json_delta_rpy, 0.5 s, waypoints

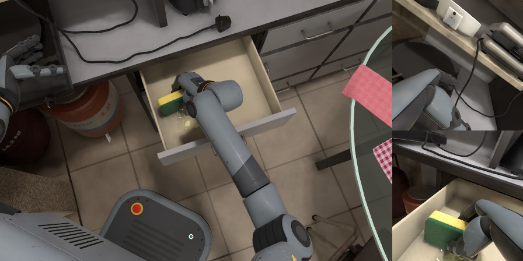R 511 93 37, -30 24 -92, 66 75 -2, 20, tips 17 22 124, 25 59 125, 6 59 125, -13 40 65. L 400 357 279, 83 -38 -40, -31 -92 24, 96, tips 17 13 122, 29 -106 124, 6 -107 125, -18 -107 121. Camera 239 -101 947, 22 11 -97, 44 -90 -1

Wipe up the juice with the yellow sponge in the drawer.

{"right": {"position": {"x": -3.9, "y": -4.8, "z": -6.0}, "rotation": {"roll": -1.6, "pitch": 1.7, "yaw": 0.7}, "grip": 0.05, "thumb": {"thumb_x": 0.3, "thumb_y": 6.1, "thumb_z": -0.8}, "index": {"index_x": 0.1, "index_y": -3.1, "index_z": -0.7}, "middle": {"middle_x": 0.0, "middle_y": -1.8, "middle_z": -1.6}, "ring": {"ring_x": 0.0, "ring_y": 0.0, "ring_z": 0.1}}, "left": {"position": {"x": 0.0, "y": 0.0, "z": 0.1}}}
